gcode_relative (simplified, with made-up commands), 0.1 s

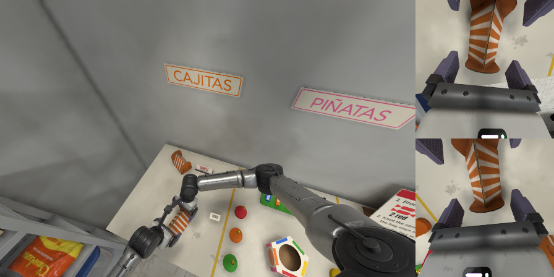R 446 -90 91, -10 41 -91, 97 24 0, 94. L 422 3 93, 10 -41 -91, -97 -24 0, 94. Base. Camera 219 -50 861, 49 -42 -76, -65 -76 0

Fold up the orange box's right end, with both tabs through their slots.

T1 G91 G1 X2.1 Y-9.6 Z14.1
T2 G91 G1 X-2.5 Y10.5 Z13.7
